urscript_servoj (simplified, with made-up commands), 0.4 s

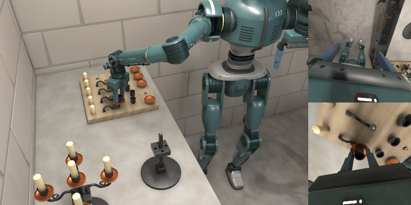R joints 94 30 110 101 94 66 -5, 146 -637 958, 2 -6 -100, -80 60 -5, 37. L joints 117 13 -89 85 -64 99 -105, 417 -4 1257, 0 0 -100, 0 -100 0, 110. Torso joints 495. Base. Camera 1214 -563 1780, -77 7 -63, 10 99 -2
right: servoj([1.6343, 0.5304, 1.9242, 1.7568, 1.6438, 1.1508, -0.0810])
right: rq_move(169)
left: servoj([2.0427, 0.2192, -1.5483, 1.4880, -1.1179, 1.7257, -1.8300])
left: rq_move(0)
set_torso([0.495])
set_base([0.000, 0.000, 0.0000])

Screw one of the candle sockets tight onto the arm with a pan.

right: rq_move(255)
set_base([0.000, 0.000, -0.0001])
